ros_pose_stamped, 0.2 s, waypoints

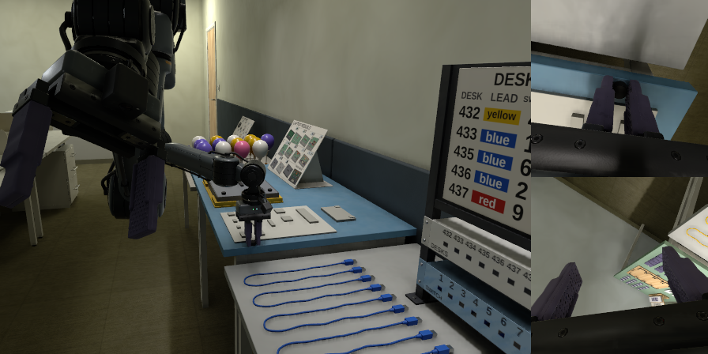R -14 -706 389, -10 -67 -74, 75 43 -49, 94. L 301 27 14, 0 1 -100, -100 -1 0, 17. Base. Camera 43 -1026 490, 26 93 -25, 96 -27 1
right_pose: {position: {x: -0.0135, y: -0.7062, z: 0.3889}, orientation: {x: 0.406, y: 0.839, z: -0.345, w: 0.106}}
right_gripper: {position: 0.0940}
left_pose: {position: {x: 0.3013, y: 0.0274, z: 0.0140}, orientation: {x: -0.712, y: 0.702, z: 0.003, w: 0.002}}
left_gripper: {position: 0.0172}
base: {forward: 0.0000, left: 0.0000, turn_left: 0.000}

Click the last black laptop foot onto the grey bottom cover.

right_pose: {position: {x: -0.0136, y: -0.7064, z: 0.3891}, orientation: {x: 0.406, y: 0.839, z: -0.345, w: 0.106}}
left_pose: {position: {x: 0.3013, y: 0.0274, z: 0.0160}, orientation: {x: -0.712, y: 0.702, z: 0.002, w: 0.002}}
left_gripper: {position: 0.0123}
